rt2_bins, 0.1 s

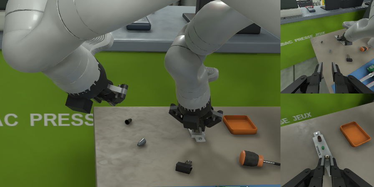R 295 -455 35, -22 -59 -78, -95 32 2, 11. L 521 -234 193, -28 -76 -59, -93 36 -2, 24. Camera 493 597 525, -5 -93 -36, -100 3 5

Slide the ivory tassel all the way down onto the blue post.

0 128 128 127 127 128 128 183 128 128 128 128 128 128 182
